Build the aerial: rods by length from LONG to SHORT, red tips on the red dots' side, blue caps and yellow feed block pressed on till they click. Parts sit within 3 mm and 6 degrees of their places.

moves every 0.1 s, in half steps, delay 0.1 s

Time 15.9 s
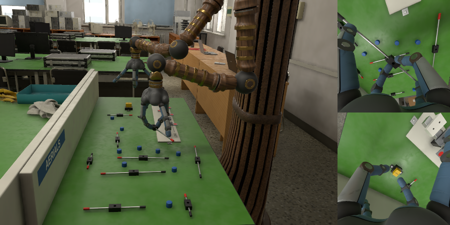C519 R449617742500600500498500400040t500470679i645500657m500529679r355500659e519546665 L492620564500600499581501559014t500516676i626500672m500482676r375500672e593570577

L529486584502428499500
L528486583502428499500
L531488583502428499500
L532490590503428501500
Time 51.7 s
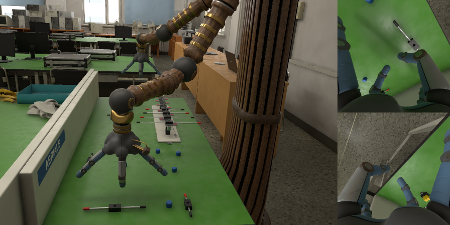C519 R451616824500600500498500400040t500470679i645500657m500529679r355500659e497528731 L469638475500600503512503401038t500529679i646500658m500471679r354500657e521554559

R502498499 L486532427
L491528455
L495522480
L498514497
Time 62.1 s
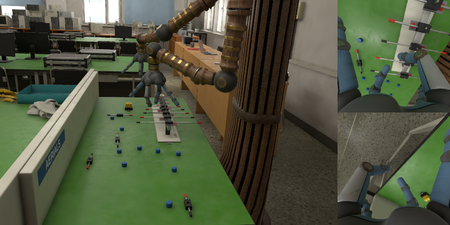C519 R451616824500600500498500400040t500470679i645500657m500529679r355500659e497528731 L484616633501600501550499586037t500529678i645500658m500471678r354500657e572571583

L419518394498558501500
L414526401498558501500
L411534408498558501500
L409546416498556501500
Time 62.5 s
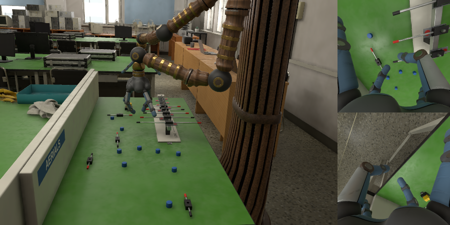C519 R451616824500600500498500400040t500470679i645500657m500529679r355500659e497528731 L468620614501600501579499561037t500529678i645500658m500471678r354500657e566570584

L412558426499552503500
L424568442499542503500e441488513
L440574456499530503500e448488513
L463572475499516503500
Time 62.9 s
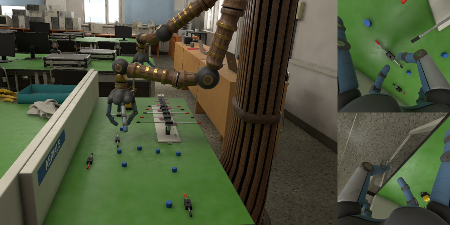C519 R451616824500600500498500400040t500470679i645500657m500529679r355500659e497528731 L447635597502600501597498524037t500528678i645500658m500471678r354500657e552568586

L483562487498506504500
L495544496
L502526499
L502512499501500502500
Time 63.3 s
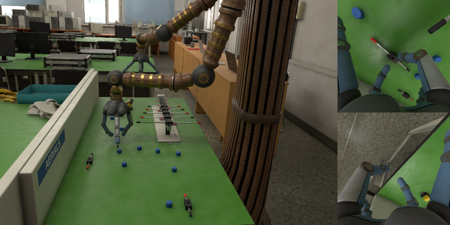C519 R451616824500600500498500400040t500470679i645500657m500529679r355500659e497528731 L443647594501600500598499519037t500528678i645500658m500471678r354500657e547567587

hold
hold
hold
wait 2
L503514501499500503500t500495500m500505500
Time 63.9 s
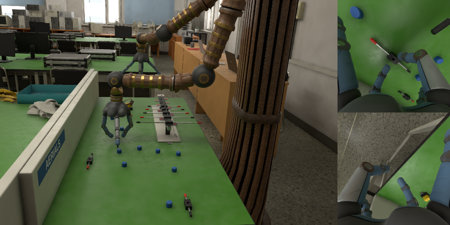C519 R451616824500600500498500400040t500470679i645500657m500529679r355500659e497528731 L443648595501600500598499518037t500528678i645500658m500471678r354500657e547567587

L501528502t500490500m500510500
L503522501t500489500m500511500
L502510499t500491495i498500501m500514493r503500502
Lt500477485i495500504m500534477r507500505
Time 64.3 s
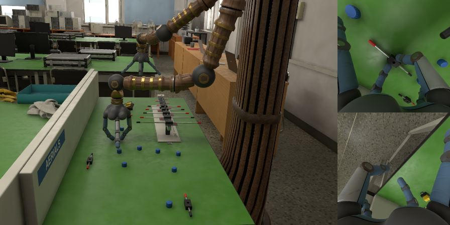C519 R451616824500600500498500400040t500470679i645500657m500529679r355500659e497528731 L443652595500600500598500518021t500520679i645500658m500479679r354500657e547567587

Lt500465473i492500506m500549457r508500506
Lt500462470i492500506m499551452r508500506
L501496497i492500506r508500506
L502484499i492500505r508500505
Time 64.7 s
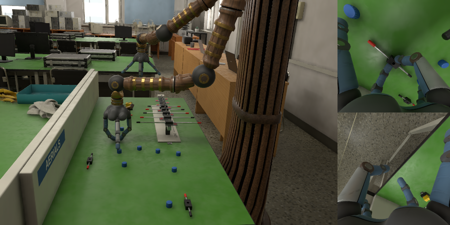C519 R451616824500600500498500400040t500470679i645500657m500529679r355500659e497528731 L443652595500600500598500518014t500517676i638500664m501483677r362500664e547567587

L503470501i492500505r508500505
L509446511500496500500i492500505r508500505
L518424527500490500500i492500505r507500504
L532414553500478500500i492500504r507500504
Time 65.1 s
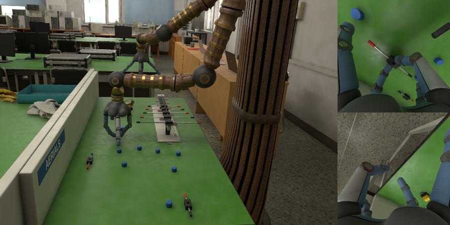C519 R451616824500600500498500400040t500470679i645500657m500529679r355500659e497528731 L444646596500600500598500520014t500516676i628500670m500483677r372500670e549567587

L546418577502464499500i492500504r507500504
L556430595502452499500i493500504r506500503
L561444603502446499500i495500503r506500503
L564456609502444499500
